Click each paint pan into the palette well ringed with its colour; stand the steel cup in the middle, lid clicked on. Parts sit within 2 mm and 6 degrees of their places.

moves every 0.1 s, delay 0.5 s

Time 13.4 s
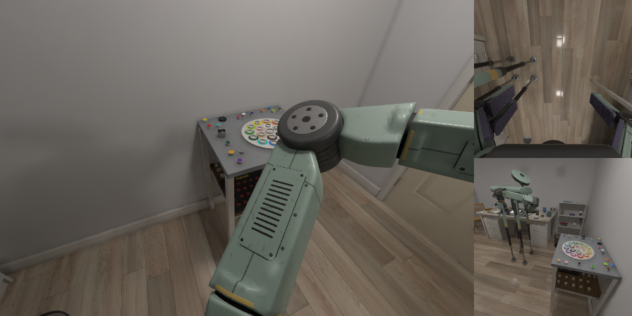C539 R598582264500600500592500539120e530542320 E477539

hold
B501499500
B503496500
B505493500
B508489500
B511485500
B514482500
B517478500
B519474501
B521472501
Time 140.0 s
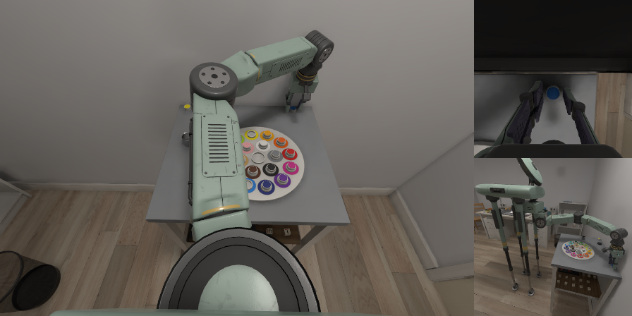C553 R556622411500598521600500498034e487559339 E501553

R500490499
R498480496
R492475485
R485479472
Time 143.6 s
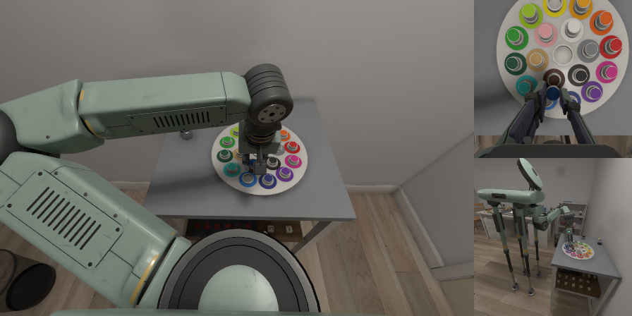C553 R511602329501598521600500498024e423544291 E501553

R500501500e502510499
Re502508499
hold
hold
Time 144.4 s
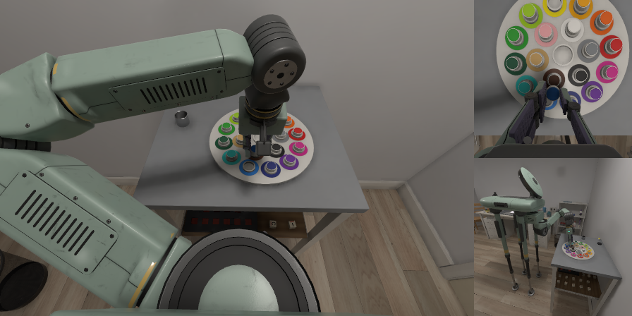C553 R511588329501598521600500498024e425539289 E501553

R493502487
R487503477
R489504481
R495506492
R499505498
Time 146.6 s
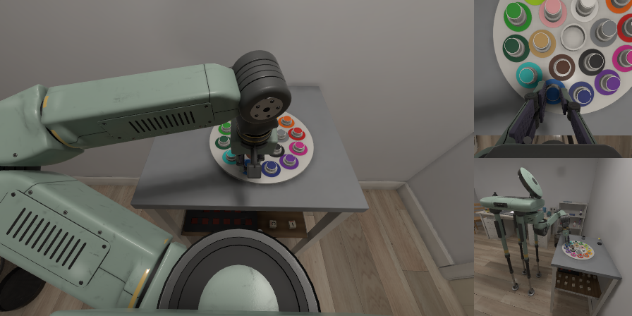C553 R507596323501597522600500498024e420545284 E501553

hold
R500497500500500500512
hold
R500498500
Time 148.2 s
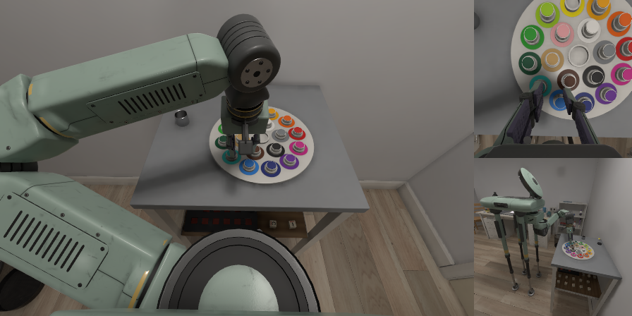C553 R501588331500598520600499501036e420545283 E501553

R469500549501495500500
R470500548501495501500
R468500549501495501500
R468500550501496501500
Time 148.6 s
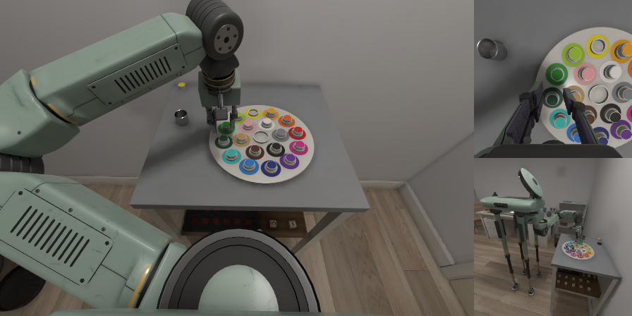C553 R488588351499598520600500509036e419547284 E501553

R468500550501496500500
R469500549501495501500
R469501549501495501500
R471500548502495501500
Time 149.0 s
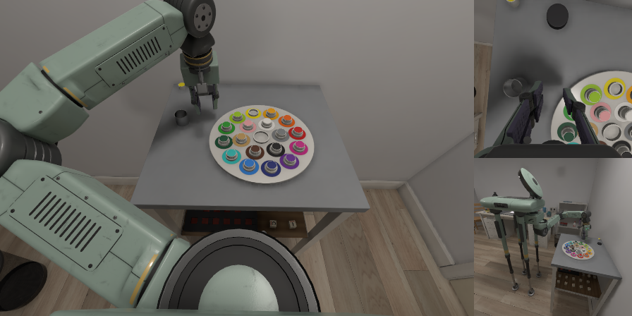C553 R477588369498598520599500515036e422549290 E501553

R472500545502495500500
R476501539501495501500
R482504530501495501500
R488507521501495501500
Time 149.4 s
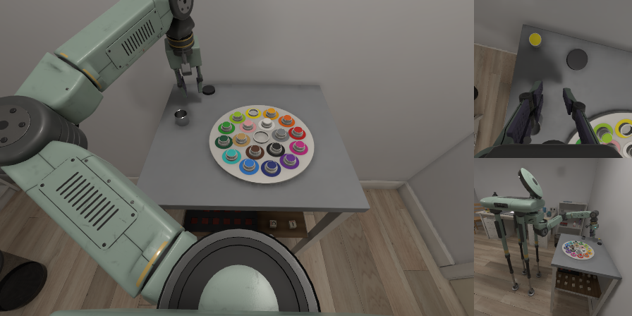C553 R463588389496598519598500521036e427550299 E501553

R493506511
R499504504
hold
R500501500
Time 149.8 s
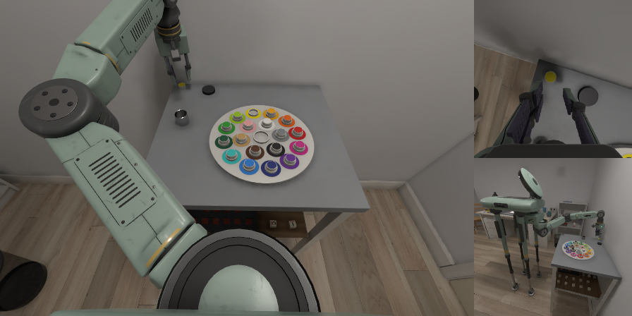C553 R452588407495598519596499528036e435551310 E501553

hold
hold
R501508500
R501516501
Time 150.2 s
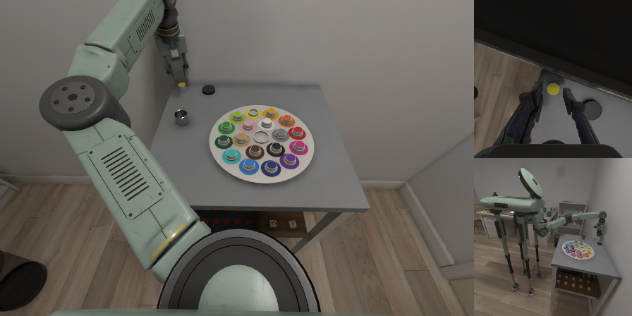C553 R448590413494598519595500532036e439552314 E501553

R500518501
R500514500500500500464
R500507499
R500503500
hold
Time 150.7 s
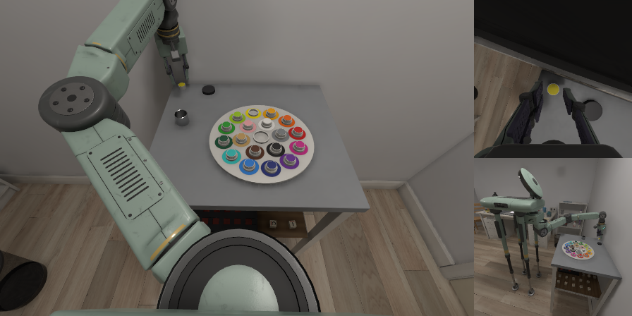C553 R448592413493598519595500532036e438552314 E501553

hold
R501491500
R503481498
R514475492
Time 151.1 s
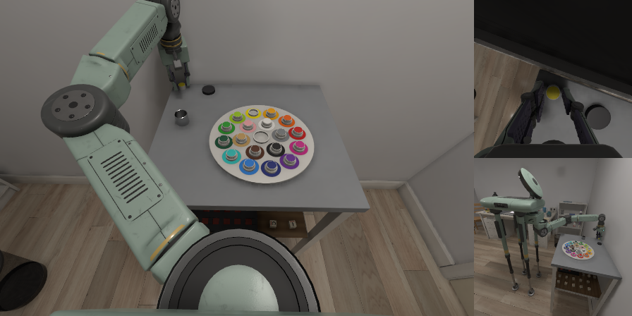C553 R448598413493598519595500532029e437555314 E501553

R526477484
R538485477
R544494472
R548499471
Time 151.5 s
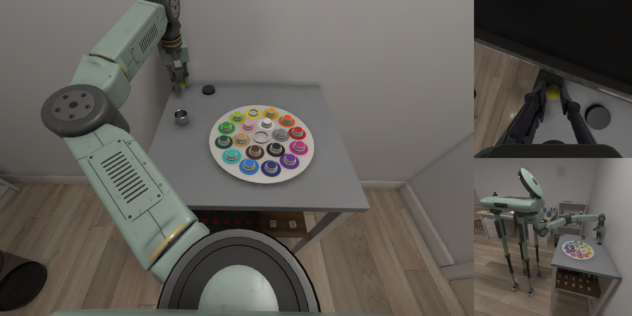C553 R448597413493598519595500532024e437555314 E501553

R549500470
R549500470
R549501470
R550500470
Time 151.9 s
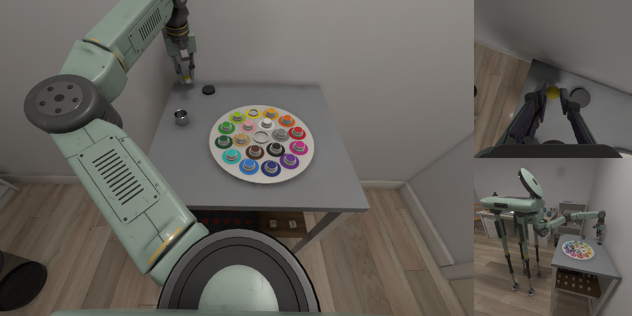C553 R458588407493598520595500532024e436550311 E501553

R549500470
R550500470
R549501471
R541501476
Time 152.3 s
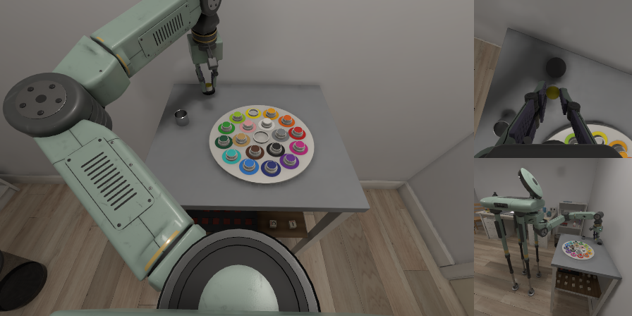C553 R478587395493598520595501532024e435547308 E501553

R533502480
R519505488
R507506495
R501505500
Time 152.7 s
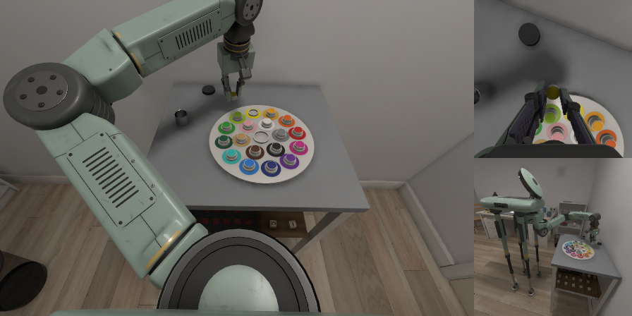C553 R496587384493598520595500532024e438544310 E501553

R500502501
hold
R500500500501500500500
hold
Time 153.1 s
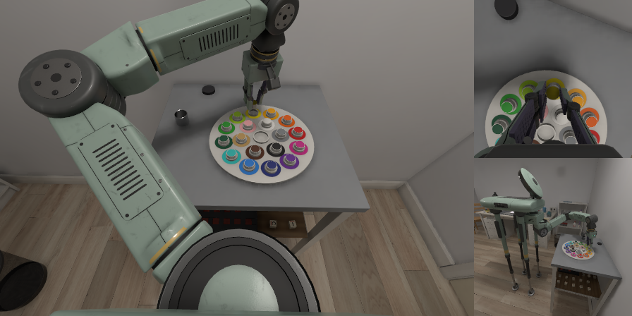C553 R512588374493598520595500532024e442542313 E501553

hold
R500505500
R500510500
R500512500
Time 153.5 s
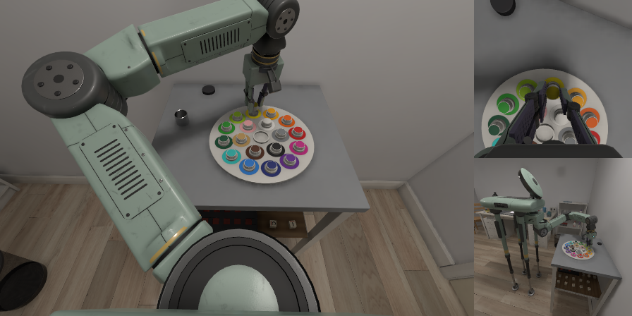C553 R513590374493598519595500532024e442543313 E501553

R500511500
R500515500
R500519500
R500519500
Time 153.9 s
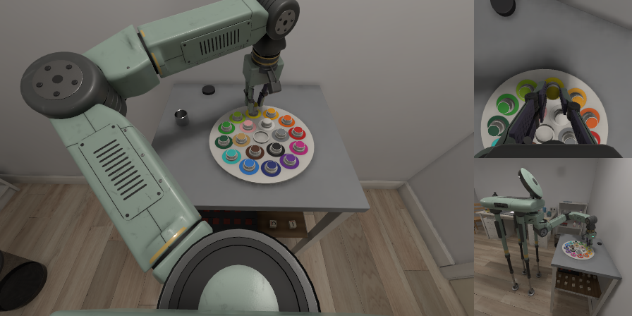C553 R513590374493598520595500532024e441543313 E501553

R500518501
R500510501
R500503501
R500500500
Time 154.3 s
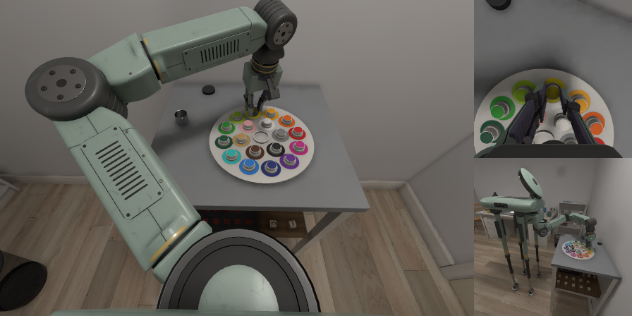C553 R513594374493598521595500532024e441545314 E501553

R500498500
hold
hold
R500497500500500500528
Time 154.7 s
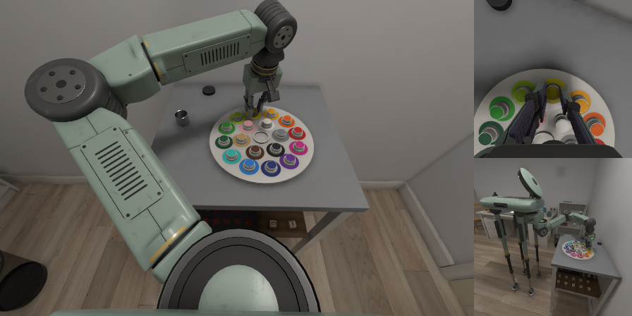C553 R513595374493597522595499533024e441545314 E501553

hold
R500498500
hold
hold
hold
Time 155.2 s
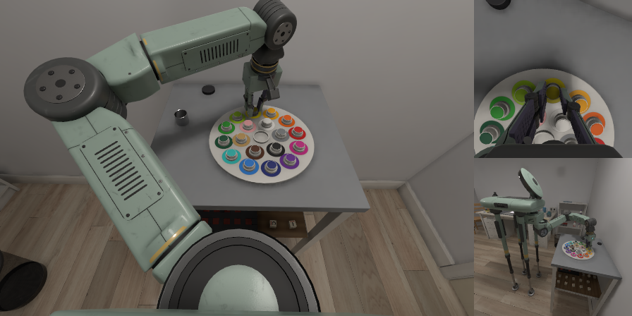C553 R513594374493598520595500532024e441544313 E501553

hold
hold
R500495500
R499486500
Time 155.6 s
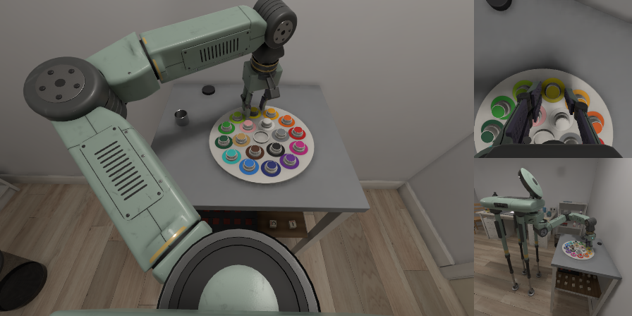C553 R513594374493598520595500532046e441544313 E501553

R491480499499502500500
R476480497497505500500
R461486496495507499500
R450493494495508499500
R445498494495508500500
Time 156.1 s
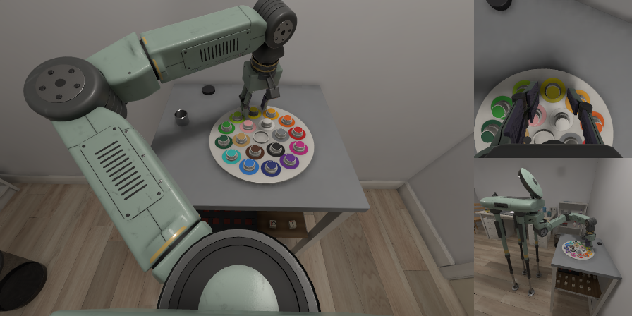C553 R513593374493598520595500532052e441544313 E501553

R445500494495508500500
R444501494495508500500
R444501494495508499500e481505472
R448500494495508499500e487496474
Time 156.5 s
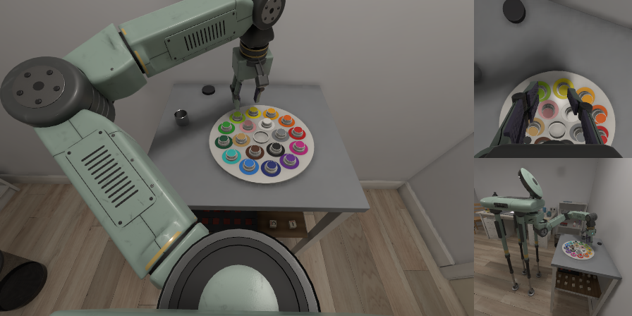C553 R504586373495598517596500527052e437543308 E501553

R453500494495508500500e490497479
R462501495495508500500
R472504497495508500500
R483505498496506500500
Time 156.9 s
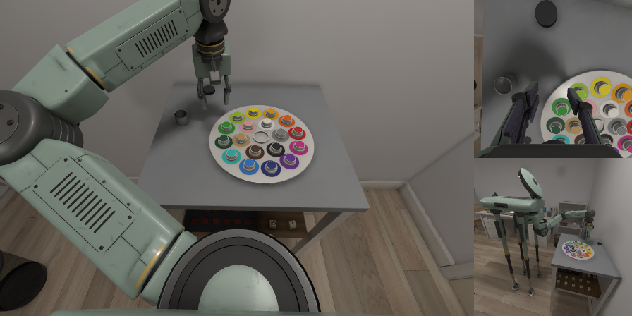C553 R480585370498599511599501515052e426548297 E501553

R493504499
R498503500
hold
hold
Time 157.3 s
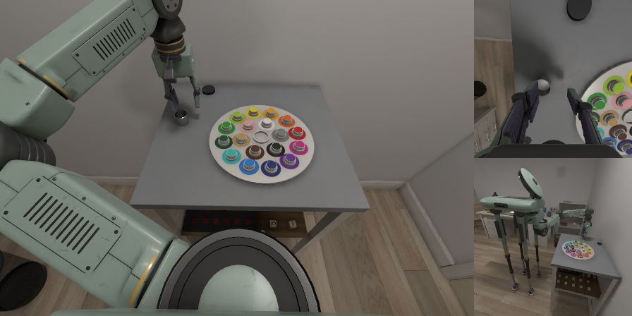C553 R462585368500600505600500505052e421548288 E501553

hold
R501510501
R501519501
R500520501
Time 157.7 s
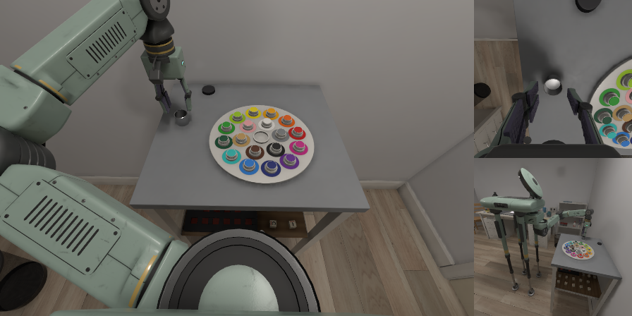C553 R456587367501600500600499498052e420549288 E501553

R500513500500500500460
R500508500500500500460
R500504500500500500460
hold
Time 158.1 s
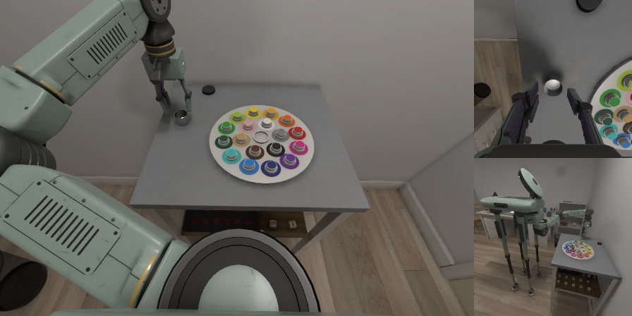C553 R456588368500600500600500498052e420550288 E501553

hold
R500499500500500500460
R500500500500500500460
hold
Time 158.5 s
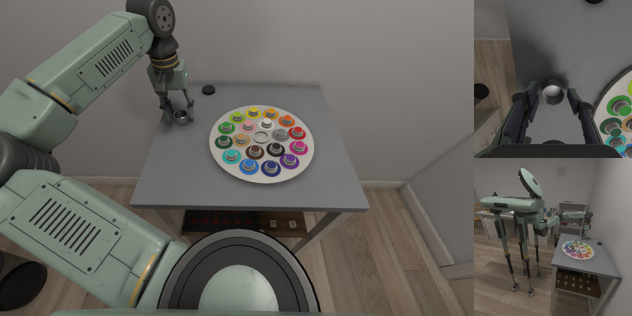C553 R456595368500600500600500498052e419553288 E501553

hold
hold
R500490500
R503480499
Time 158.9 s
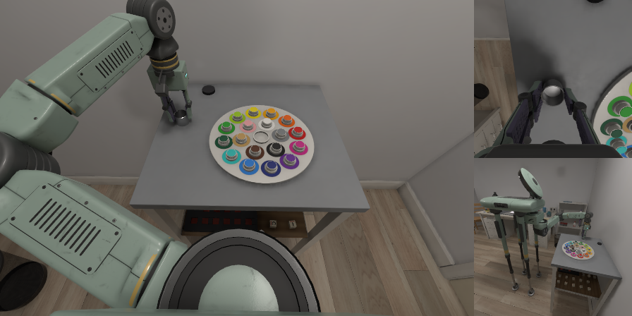C553 R456595368500600500600500498039e419553287 E501553

R515476495
R530479490
R543486486
R550494484
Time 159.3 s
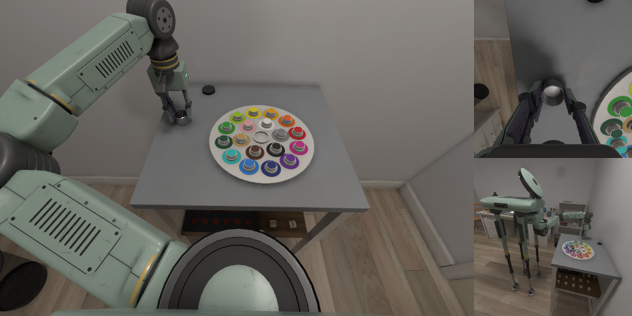C553 R456595368500600500600500498038e419553287 E501553

R554500483
R554500483
R554500482e514489516
R553500483e516487517
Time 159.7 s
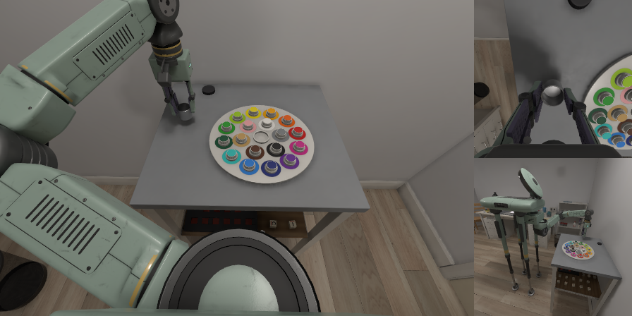C553 R463587366500600500600500498038e421549288 E501553

R554500482
R553500483
R546501485
R535502489
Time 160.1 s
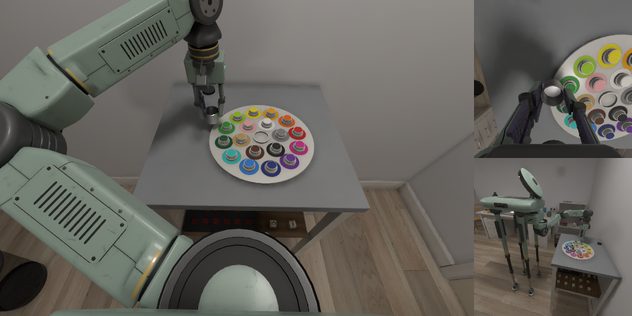C553 R484585359500600500600500498038e425545294 E501553

R521504493
R509506497
R501505500500500500500
hold
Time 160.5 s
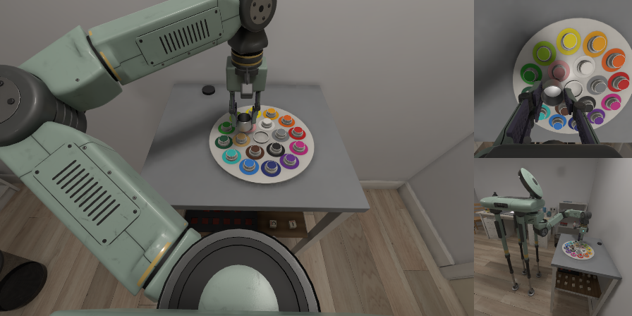C553 R507585351500600500600500498038e433540302 E501553

hold
hold
R500505501
R500510501
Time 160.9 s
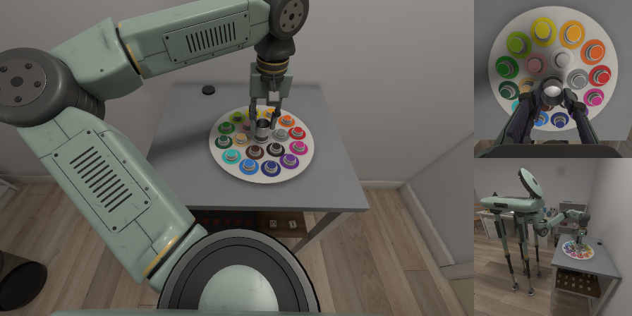C553 R517587348500600500600500498038e437538306 E501553

R500512501
R500509500
R500506500
R500504500
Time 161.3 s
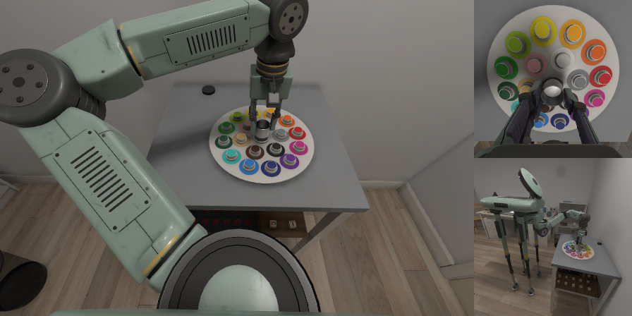C553 R517587348500600500600500498038e437539306 E501553

R500503500
hold
hold
R500503500500500500521
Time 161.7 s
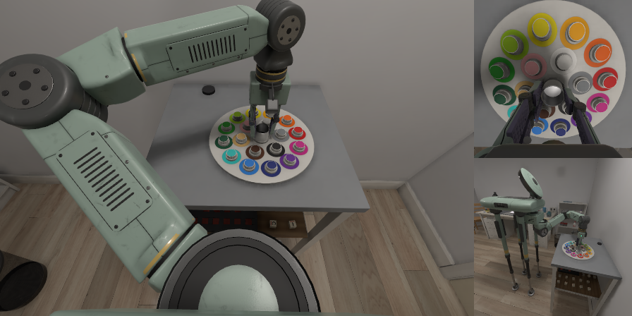C553 R517592348500600500600500498038e437541307 E501553

hold
hold
hold
hold
hold
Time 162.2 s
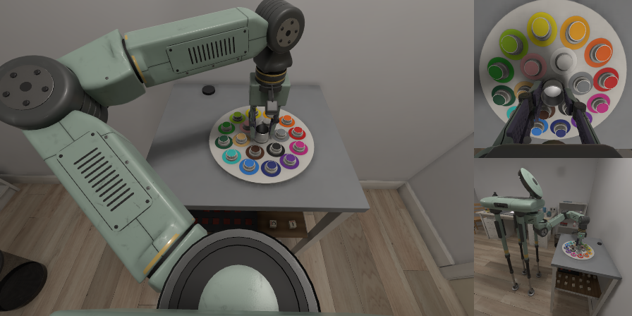C553 R517592348500600500600500498038e437541307 E501553

R500495500
R500486500
R496479506
R488479518501500500500
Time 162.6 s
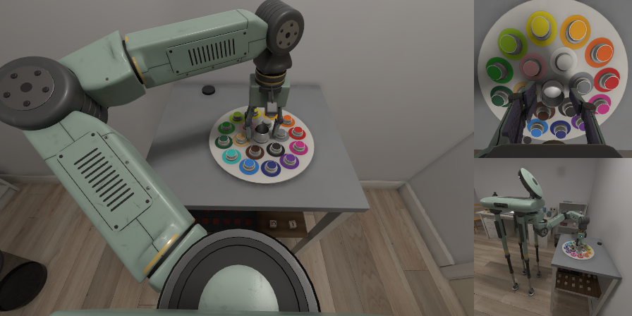C553 R517593348500600500600500498059e436541307 E501553

R478485530502499500500e499496496
R471493539502499500500
R468498543502499500500
R467500545502499500500
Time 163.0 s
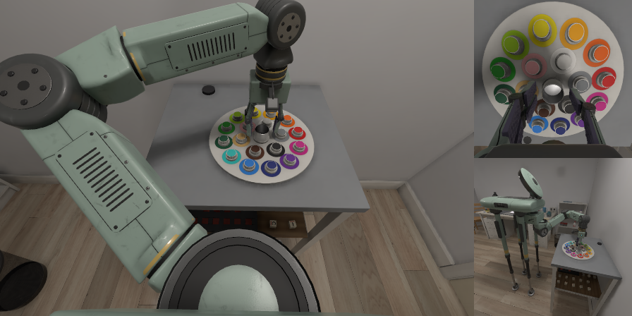C553 R517590348500600500600500498059e437540307 E501553

R467500546503500501500
R468501545503500501500
R468501544503499500500
R467501545
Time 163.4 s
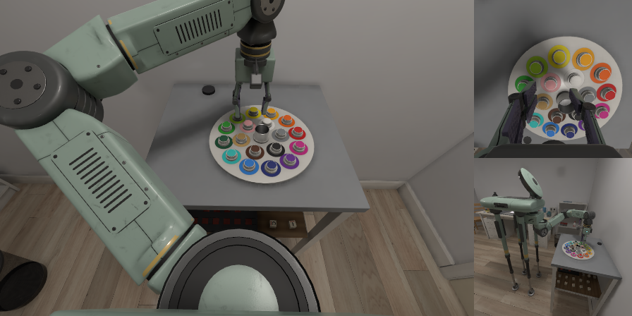C553 R507584361500600502600500499059e436539306 E501553

R467500546503499501500
R468501546503499501500
R470504543503499501500
R474510537503499500500
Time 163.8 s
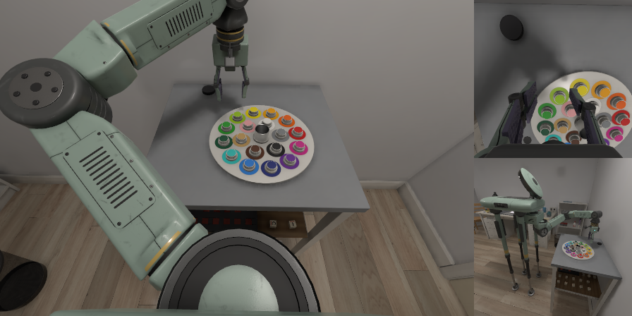C553 R495584378500600505600500499059e437543309 E501553

R481515528504499500500
R490519515
R496518507503500501500
R499511502
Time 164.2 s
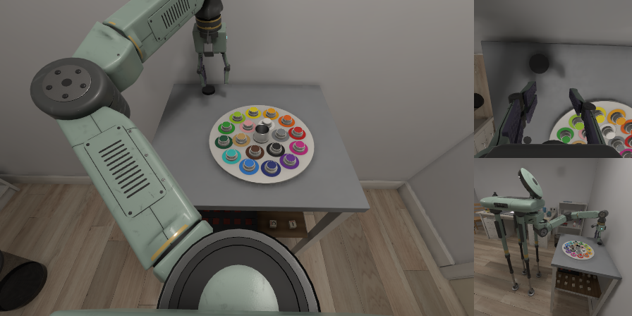C553 R480584398500600507600500501059e442545314 E501553

R500505501
hold
hold
hold
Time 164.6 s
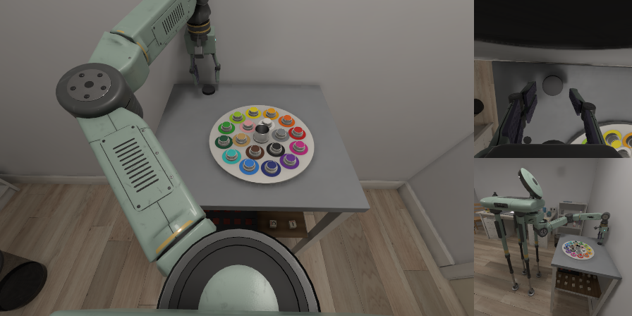C553 R473590408500599510600499502059e445549318 E501553

R500507499
R501514499
R500516500
R500512501500500500460
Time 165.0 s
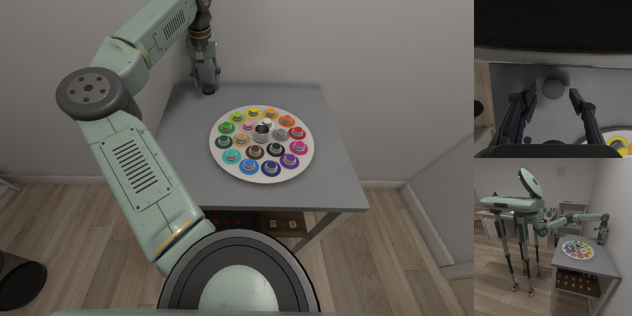C553 R473592409500599512600500502059e444550318 E501553

R500507500500500500460
R501504500500500500460
R500501500500500500460
R500500500500500500460
R500500500500500500490
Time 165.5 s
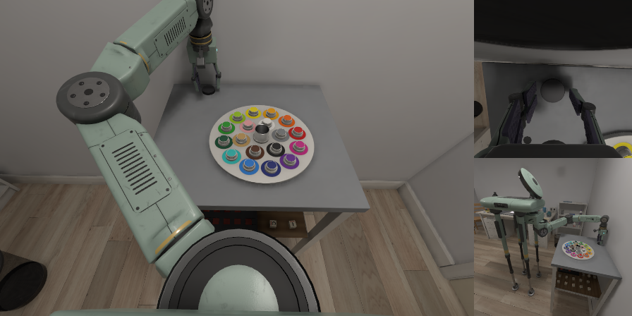C553 R473597408500599512600500502059e442553318 E501553

R500500500500500500490
R500500500500500500490
hold
hold
